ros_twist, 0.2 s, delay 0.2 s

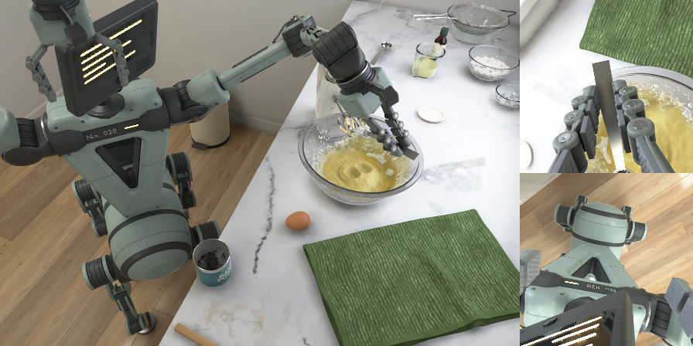R 280 -6 304, 0 0 -100, 0 -100 0, 116. L 549 523 208, 38 50 -78, 35 -86 -38, 15. Camera 960 48 720, -63 27 -73, 39 92 0

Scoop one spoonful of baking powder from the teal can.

right_twist: {linear: {x: 0.000, y: 0.000, z: 0.000}, angular: {x: 0.00, y: 0.00, z: 0.00}}
right_gripper: {position: 0.116}
left_twist: {linear: {x: -0.001, y: -0.037, z: 0.019}, angular: {x: 0.71, y: -0.13, z: -0.16}}
left_gripper: {position: 0.000}
